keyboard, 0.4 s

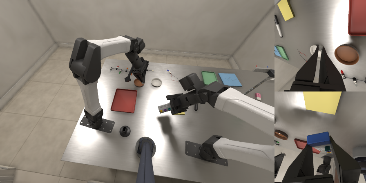R 202 546 286, -46 87 17, 23 31 -92, 42. L 35 522 439, 50 85 -15, -73 51 45, 9. Camera 635, 0 82 57, 100 0 0

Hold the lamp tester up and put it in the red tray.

R> a19 r11 w44 i10 e2 l1 x5 L> d16 r15 s36 k18 q16 j4 x4
